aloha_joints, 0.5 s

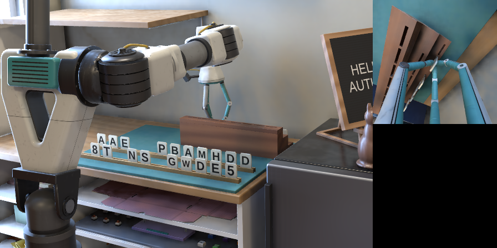R joints 103 11 -103 37 -82 89 -150, 756 -89 58, -4 -9 -100, 99 -10 -3, 1, tips 0 -9 200, 4 3 199, -6 3 198. Torso joints 231. Base. Camera -1032 -938 615, 85 46 -27, 46 -89 -5
[1.795, 0.197, -1.797, 0.642, -1.424, 1.562, -2.614, 0.00, 0.000, -0.009, 0.200, 0.004, 0.003, 0.199, -0.006, 0.003, 0.198, 0.231, 0.000, 0.000, 0.000]

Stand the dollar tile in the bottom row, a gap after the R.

[1.794, 0.200, -1.797, 0.647, -1.425, 1.559, -2.612, 0.06, 0.000, -0.014, 0.199, 0.010, 0.006, 0.199, -0.011, 0.006, 0.199, 0.231, 0.000, 0.000, 0.000]
